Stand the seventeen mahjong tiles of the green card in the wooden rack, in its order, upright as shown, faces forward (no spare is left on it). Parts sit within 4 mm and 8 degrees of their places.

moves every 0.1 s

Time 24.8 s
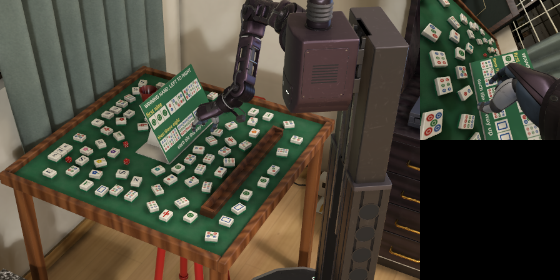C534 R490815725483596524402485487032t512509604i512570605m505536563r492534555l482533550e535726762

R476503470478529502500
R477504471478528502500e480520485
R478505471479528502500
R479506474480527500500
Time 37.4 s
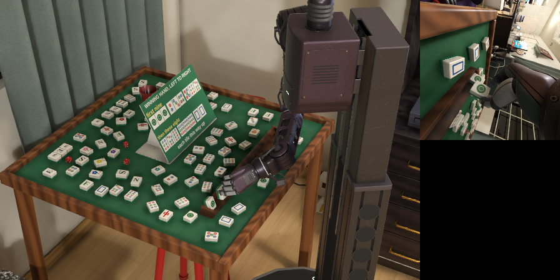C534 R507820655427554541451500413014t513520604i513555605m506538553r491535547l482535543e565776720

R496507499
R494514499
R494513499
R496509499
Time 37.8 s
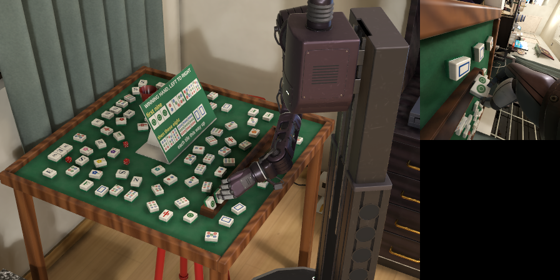C534 R505824655427554541451500413014t513520604i513555605m506538553r491535547l482535543e563776719

R497505498
R498503497
hold
hold
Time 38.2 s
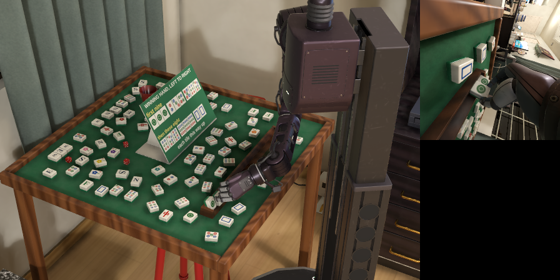C534 R504826654427555541451500413014t513520604i513555605m506538553r491535547l482535543e563777718

hold
R499500499500500499500t501510498i501492498
R499500499499500497500t500499500i500499500
R500499499498500497500t500498500i500502500
R501498499498500497500t500496500i500504500
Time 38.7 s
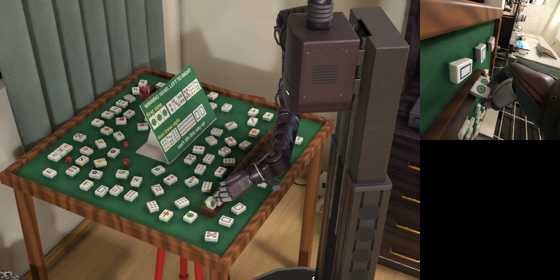C534 R504826654428557540451500413016t513518605i513556605m506538553r491535547l482535543e563776718

R504495497499500497500t500491500i500511500m500499502r500500501l500500501
R508489496498501497500t500490500i500512500m500500505r501498503l501497503
R513485502491508496500t500494500m500500505r500499505l500499503
R517484512484516495500m499500505l501499505e518493509
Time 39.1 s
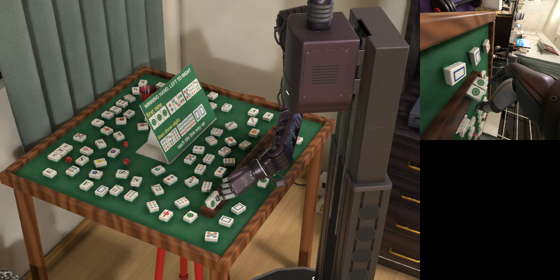C534 R508822654433563539447497415031t512509605i513568605m506538557r492534550l482533545e566776720

R520487519479523493500m499499504r500500502e523491511
R521491523476526492500m500499504r500500502l501499503
R522494524475527492500l500500501
R523496524475527492500r500500502l500500501
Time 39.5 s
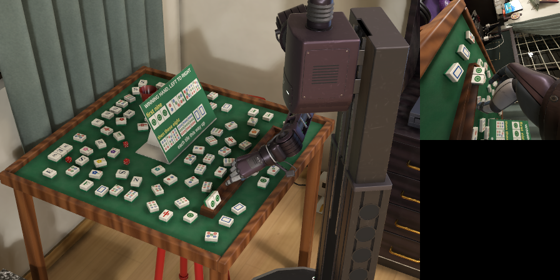C534 R517818664455583534420480443032t512509605i513569605m505537562r492534553l482533549e576771725

R523498524474528492500r500500502l500500501
R523499524474528492500
R523500525475527491500e520479518
R523502525475527491500e516477520
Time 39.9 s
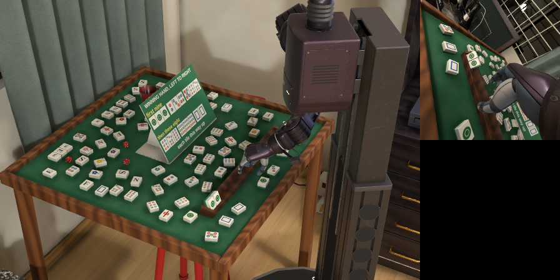C534 R528818674477597513403479488032t512509605i513569605m506537562r492534555l482533550e587763732

R522504524476526492500
R520505523477525493500
R517506519481521494500
R514507515485517495500
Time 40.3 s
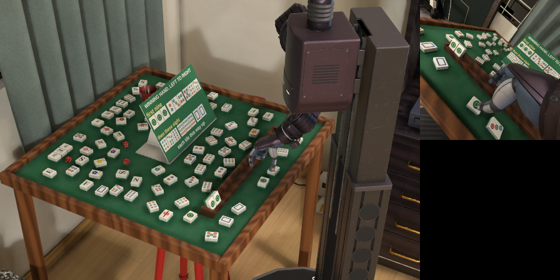C534 R537820683488598486404492527032t512509605i513569605m506537562r492534555l482533550e592753739

R509508510490511496500
R505508505493507497500
R502505502
hold
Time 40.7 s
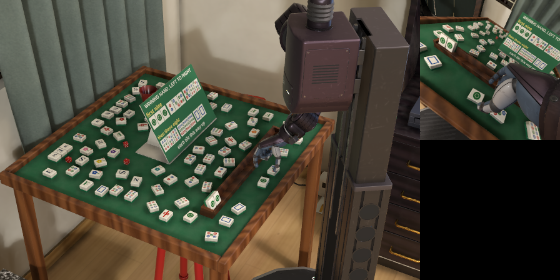C534 R540823686490597476408500539032t512509605i513569605m506537562r492534555l482533550e594750741

hold
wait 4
R499501499
hold
hold
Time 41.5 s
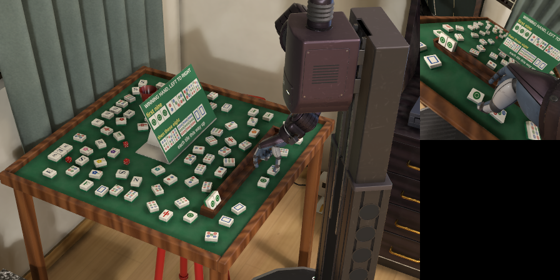C534 R540823686490597476408500539032t512509605i513569605m506537562r492534555l482533550e594750741

hold
R499509499t500505500i500495500
R499519499
R499523499t500505500i500495500
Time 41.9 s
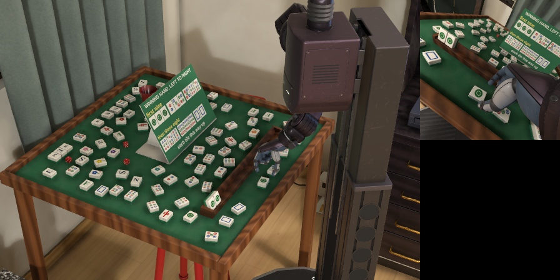C534 R540828686490597476408500539026t513513605i513565605m506537562r492534555l482533550e594752740

R499520499t500504500i500495500e496509494
R499515499t500504500i500495500e496507496
R500511499t500504500i500495500e498504497
Rt500504500i500495500
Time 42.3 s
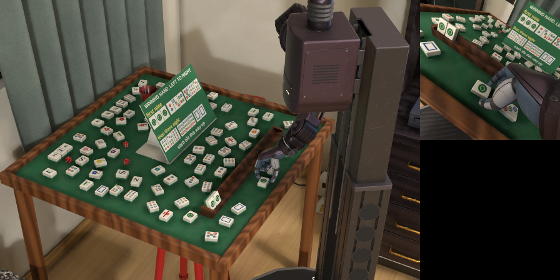C534 R540834686490597476408500539018t513517605i513559605m506537562r492534555l482533550e592755737

R499502499t500504500i500495500
Rt500505500i500495500
Rt500501500i500499500
Rt501507498i501493498l500500499
R499498500t501514496i502487496m500500497r500500498l500500498
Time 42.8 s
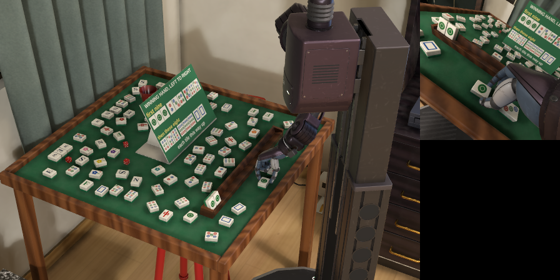C534 R540834686490597476408500539015t513519605i513557605m506537562r492534555l482533550e592755737

R499489500t501518495i502483494l501500498
R499477498501499500500r500500498l501500498
R495468494505495502500t502518495i503483494m500500497r500500498l501500498
R491465490511489504500i503483495r500500498
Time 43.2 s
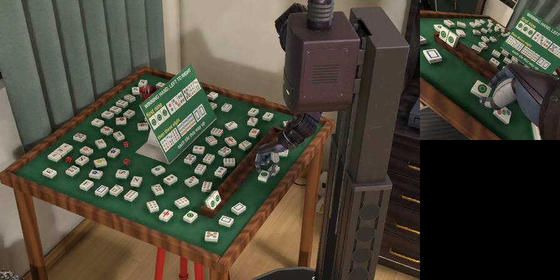C534 R540826685490597479407498536013t513520604i513555605m506537559r492534553l483533547e593752739

R485471485518482506500m500500497r500500498l500500498e493508498
R481478482523478508500e489516492
R479485480525476508500m500500497r500500498l500500498e490519486
R480490480525476508500e498517481
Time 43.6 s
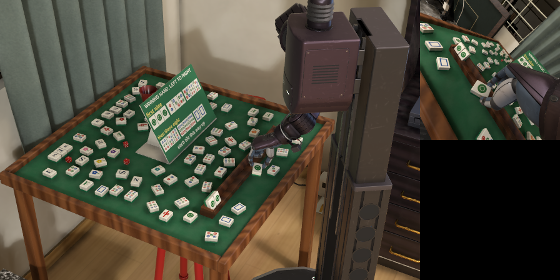C534 R532816679482598505402482504013t513520604i513556605m506537555r492534550l482533545e590757736

R480493480525476508500r500501498l500501498e497516482
R481496481525476508500m500501499r500501498
R481499481524476508500
R480501482524475508500
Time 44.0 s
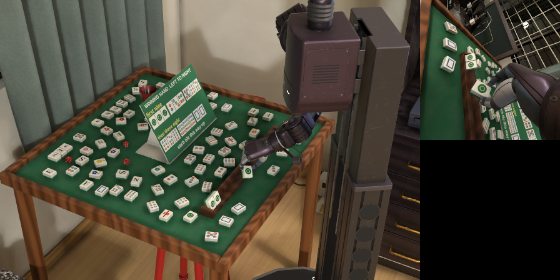C534 R524813672464588530411476462013t513520604i513556605m506538553r492534548l482534543e586764729

R481502482525475508500
R482504482524476508500
R482507484523478508500
R484509486521480507500
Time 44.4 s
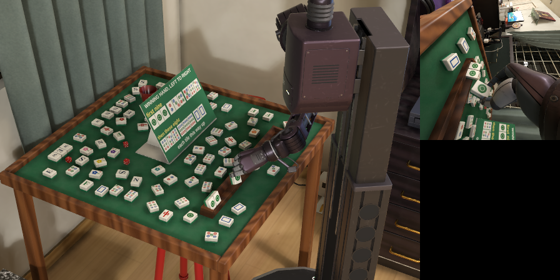C534 R515814665441569542433486427014t513520604i513556605m506538553r492534548l482534543e578770726

R487510488517483505500
R489511490513486504500
R493512494509491503500
R496511496505495501500
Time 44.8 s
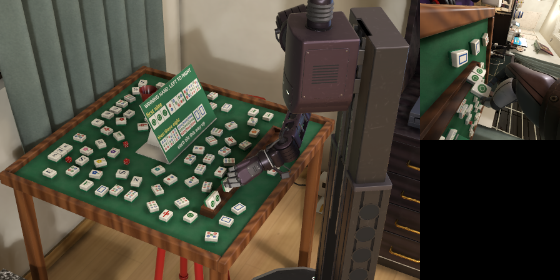C534 R510819662428555541450499414014t513520604i513556605m506538553r492534548l482534543e572772724

hold
R499502499
R500501500500500500500
hold
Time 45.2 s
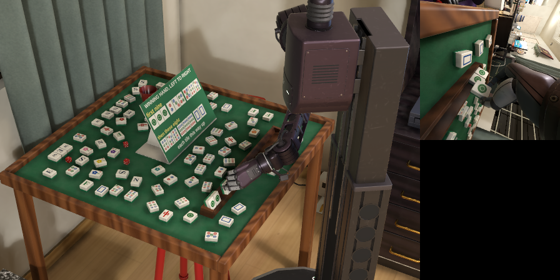C534 R510820661427554541451500413014t513520604i513556605m506538553r492534548l482534543e571772724

hold
hold
R497507499e494502499
R494514500
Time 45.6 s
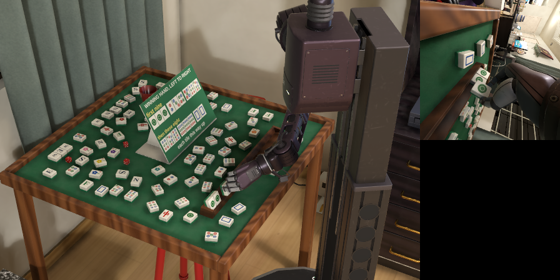C534 R509822661427554541451500413014t513520604i513556605m506538553r492534548l482534543e570773724

R493514500
R495510499
R497505498
R498502497
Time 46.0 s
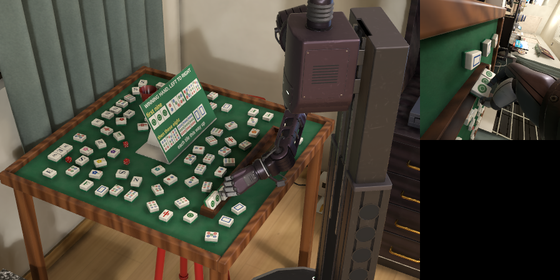C534 R508826661427554541451500413014t513520604i513556605m506538553r492534548l482534543e569774722

hold
hold
R499500499
hold
Rt502513497i502487496r500501499l500501500
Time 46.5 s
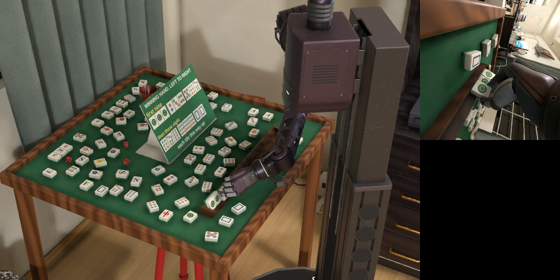C534 R507826661427555541451500413014t513520604i513556605m506538553r492534548l482534543e568774722

R500500499499500499500t500505499i500495499r500501500
R500500499499500498500t500499500i500501500r500499500l500499500
R499500500499500497500t500497500i500503500r500499500l500499500
R500498499498500497500t500495500i500505500
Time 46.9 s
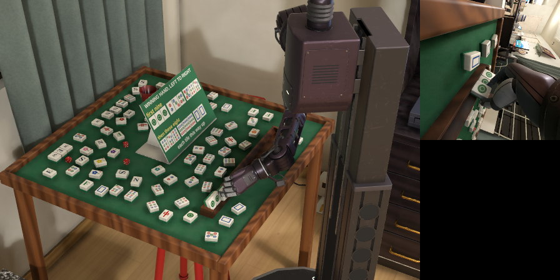C534 R507826661428557540451500413017t512518604i513558605m506538553r492534548l482534543e568774723

R504494497498500497500t500488500i500513500m500499504r500500503l500499503
R507490496498501498500t500491500i500511500m500499506r500499503
R503487504492508501500t500495500m500499506r500500506l501499505
R496487515485517505500m500500505
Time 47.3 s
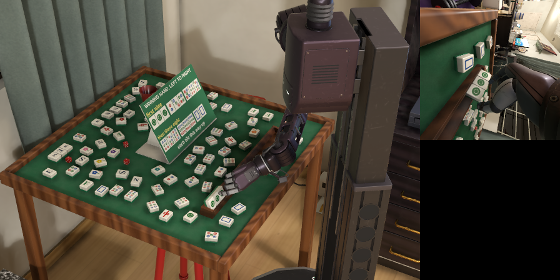C534 R509822661431561540447496415031t512509604i513569605m506536559r492533551l482533547e570773724

R491489524479523508500
R489492528476526509500r500500502l500500501
R489495529476527509500l500500501e507498500
R489497529476527510500m499500501
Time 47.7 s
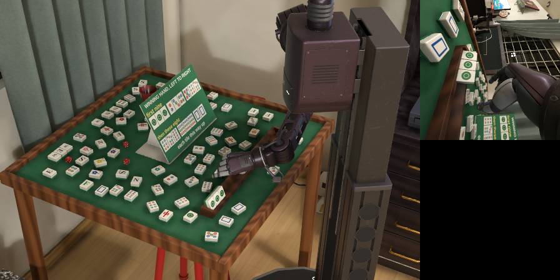C534 R505819672439567542424465446032t512509604i513570605m506537562r492534555l482532549e575771725

R488497530475527510500e510501493
R488497530475527510500e516501487
R489498529476528509500e518502482
R490499529476528509500e517502478
